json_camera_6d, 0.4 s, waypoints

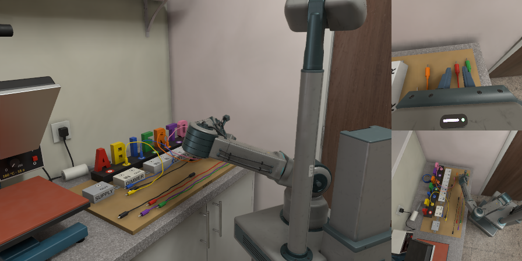R 170 81 1472, 48 44 76, 79 16 -59, 26. Base. Camera 568, -2 -96 -29
{"arm": {"position": [0.170, 0.081, 1.472], "rotation": [0.386, -0.883, 0.268, 0.789, 0.165, -0.592], "gripper": 0.026}, "base": [0.000, 0.000, 0.000]}

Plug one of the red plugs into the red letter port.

{"arm": {"position": [0.180, 0.092, 1.490], "rotation": [0.374, -0.886, 0.275, 0.797, 0.156, -0.583], "gripper": 0.019}, "base": [0.000, 0.000, 0.000]}
